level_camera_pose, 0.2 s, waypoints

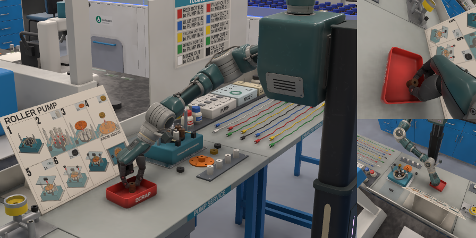R -146 736 1487, 1 100 1, -92 1 -40, 7, tips 16 31 124, 15 62 125, 6 45 63, -10 43 55, -22 42 51. Base. Camera 768, 0 33 94, 100 0 0
R464684622501600501408501460007t500500500i500500500m500500500r500500500l500500500 B500500500

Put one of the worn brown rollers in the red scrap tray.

R463684622501600501408501460000t502514496i502487496m500499501
